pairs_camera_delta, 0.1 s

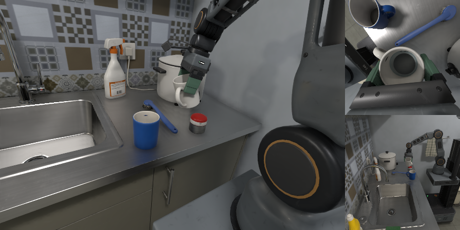R 45 -99 563, -33 86 39, -23 -47 85, 78. Camera 1155, 10 -88 -46

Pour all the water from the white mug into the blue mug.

position x=-22 y=+17 z=-25 rotation rx=+1.7 ry=-4.8 rz=-6.8 grip=-10
